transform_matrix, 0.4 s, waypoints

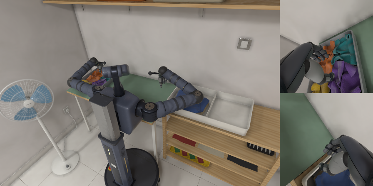R 480 -89 1003, 0 0 -100, 87 49 0, 32, tips 15 24 124, 21 70 125, 4 70 125, -12 71 121, -28 72 109. L 501 649 962, 8 17 -98, -90 -41 -15, 47, tips 15 -16 124, 21 -78 125, 4 -78 125, -12 -78 122, -28 -80 109. Base. Camera -640 -687 1880, 64 48 -60, 54 -84 -9
right matrix: -0.488 0.873 0.002 0.480 0.873 0.488 0.005 -0.089 0.003 0.004 -1.000 1.003; gripper: 0.032; thumb: 0.015 0.024 0.124; index: 0.021 0.070 0.125; middle: 0.004 0.070 0.125; ring: -0.012 0.071 0.121; little: -0.028 0.072 0.109
left matrix: 0.423 -0.903 0.082 0.501 -0.898 -0.405 0.170 0.649 -0.120 -0.146 -0.982 0.962; gripper: 0.047; thumb: 0.015 -0.016 0.124; index: 0.021 -0.078 0.125; middle: 0.004 -0.078 0.125; ring: -0.012 -0.078 0.122; little: -0.028 -0.080 0.109
base: 0.000 0.000 0.000

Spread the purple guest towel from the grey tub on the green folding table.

right gripper: 0.033; thumb: 0.015 0.023 0.124; middle: 0.004 0.071 0.125; ring: -0.013 0.071 0.122; little: -0.028 0.073 0.109
left matrix: 0.765 -0.644 0.007 0.528 -0.643 -0.763 0.071 0.665 -0.040 -0.059 -0.997 0.921; gripper: 0.052; thumb: 0.015 -0.014 0.124; index: 0.021 -0.081 0.125; middle: 0.004 -0.081 0.125; ring: -0.012 -0.081 0.122; little: -0.028 -0.083 0.109
